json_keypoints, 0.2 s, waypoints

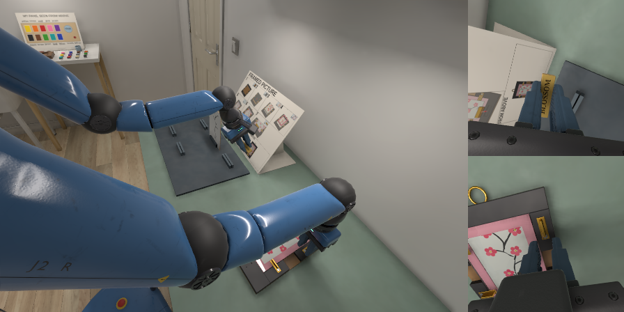R 585 -341 51, -1 0 -100, -23 -97 0, 19. L 693 22 132, 40 -12 -91, -90 13 -42, 17. Base. Camera 215 -399 624, 54 54 -65, 74 -67 5
{"right": {"points": [586.1, -341.5, 170.8, 589.7, -322.4, 50.8, 580.6, -360.5, 50.8]}, "left": {"points": [644.2, 37.0, 241.2, 676.1, 24.6, 124.7, 709.0, 19.7, 140.0]}, "base": [0.0, 0.0, 0.000]}

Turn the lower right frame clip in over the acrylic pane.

{"right": {"points": [591.8, -342.0, 172.2, 595.1, -323.2, 52.1, 588.0, -361.7, 52.2]}, "left": {"points": [643.2, 37.3, 241.5, 682.6, 23.7, 128.6, 700.6, 21.0, 136.9]}, "base": [0.0, 0.2, 0.000]}
